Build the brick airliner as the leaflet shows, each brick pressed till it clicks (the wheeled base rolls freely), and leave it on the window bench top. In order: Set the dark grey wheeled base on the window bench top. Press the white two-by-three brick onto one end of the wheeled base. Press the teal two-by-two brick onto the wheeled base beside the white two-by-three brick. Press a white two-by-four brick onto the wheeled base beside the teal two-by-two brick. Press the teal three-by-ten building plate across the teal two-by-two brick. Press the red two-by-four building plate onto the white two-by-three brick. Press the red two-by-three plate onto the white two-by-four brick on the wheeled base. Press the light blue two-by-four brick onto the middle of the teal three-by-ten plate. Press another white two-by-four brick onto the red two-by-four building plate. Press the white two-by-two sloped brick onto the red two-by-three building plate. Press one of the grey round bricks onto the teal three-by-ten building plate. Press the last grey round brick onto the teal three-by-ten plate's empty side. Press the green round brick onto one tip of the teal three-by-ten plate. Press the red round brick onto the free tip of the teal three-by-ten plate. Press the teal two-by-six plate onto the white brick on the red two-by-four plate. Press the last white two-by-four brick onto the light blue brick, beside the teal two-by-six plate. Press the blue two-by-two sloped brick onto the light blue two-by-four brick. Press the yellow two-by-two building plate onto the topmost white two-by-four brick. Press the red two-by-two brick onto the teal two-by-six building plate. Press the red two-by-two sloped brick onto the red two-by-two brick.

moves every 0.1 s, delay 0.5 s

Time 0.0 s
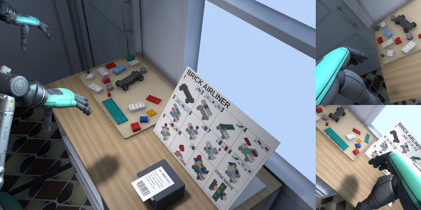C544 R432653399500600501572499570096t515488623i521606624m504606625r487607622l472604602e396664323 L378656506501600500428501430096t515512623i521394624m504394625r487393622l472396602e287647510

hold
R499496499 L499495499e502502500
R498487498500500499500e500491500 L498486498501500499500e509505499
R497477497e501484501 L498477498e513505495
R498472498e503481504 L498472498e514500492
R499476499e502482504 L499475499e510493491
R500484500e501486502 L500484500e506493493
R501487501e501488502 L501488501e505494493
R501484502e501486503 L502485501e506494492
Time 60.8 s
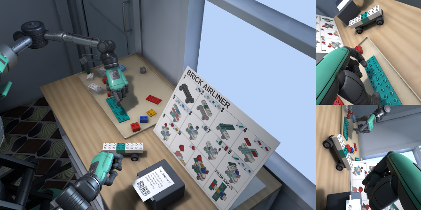C544 R470687378559571539481465592000t521544580i517548625m506544575r490540566l478539560e388682284 L456706475499600500446499584034t516488614i516421610m506456575r490459566l479461560e366658525

L500501501501461500500t500499500i500501500m500500499r500501500l500499500
L500503501501461500500t500497499i501505499m500500499r500500499l500499499e513499498
L501505501501463500500t500500501i500499500m500500501r500500501l500500501
L501507501501466499500i500499500
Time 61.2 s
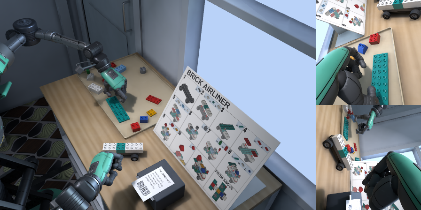C544 R470687378559571539481465592000t521544580i517548625m506544575r490540566l478539560e388682284 L456706475499600500413499550026t516482607i516425608m506456575r490459566l479461560e361657526

L500510501501471500500
L500512500500478500500
L500510500500486500500l501500500
Lt500500499
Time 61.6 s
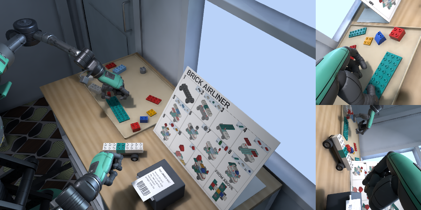C544 R470687378559571539481465592000t521544580i517548625m506544575r490540566l478539560e388682284 L456707476499600500400499497022t516479606i517428607m506456573r490460565l478461559e362657526

L500501500
hold
hold
L500509499
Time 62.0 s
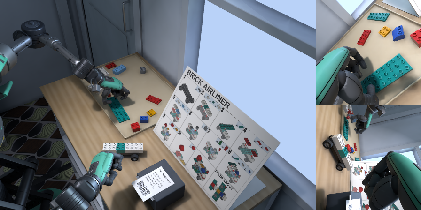C544 R470687378559571539481465592000t521544580i517548625m506544575r490540566l478539560e388682284 L456711476501600499411500454023t516479607i517427607m506456574r490460566l478461560e371659524

L500517499
L500520499
L500516499500500501500
L500510499
hold
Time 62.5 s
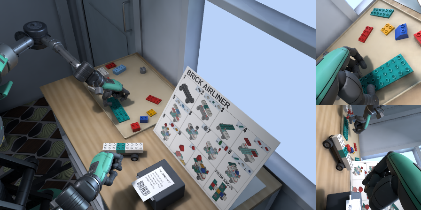C544 R470687378559571539481465592000t521544580i517548625m506544575r490540566l478539560e388682284 L456712476501600500412500452023t516479606i517427607m506456574r490460566l479461560e372659523

hold
L500501500500500500500i500500501
Lt500497500i500501501
Lt501495500i500504501
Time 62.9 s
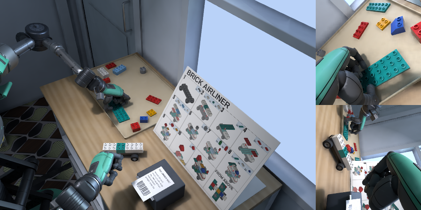C544 R470687378559571539481465592000t521544580i517548625m506544575r490540566l478539560e388682284 L457720476500600500412500452022t516479606i517427607m506456574r490460566l479461560e373661523

L499501499
Lt500501500i500504501
Lt500499499i500501500
Lt501495499i501505499m500500498r500500498l500500498
Lt501490498i501507498m500500497r500500497
Lt501490498i501508498l501500497
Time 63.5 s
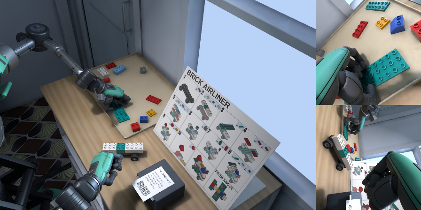C544 R470687378559571539481465592000t521544580i517548625m506544575r490540566l478539560e388682284 L457720476500600500412500452021t516478606i517428606m506456574r490460566l479461560e373661523

Li501509497m500500497r500500497
Lt502490497m500500497r500500497l501499497
Lm500500497
Lm500500497r500500497l500500498
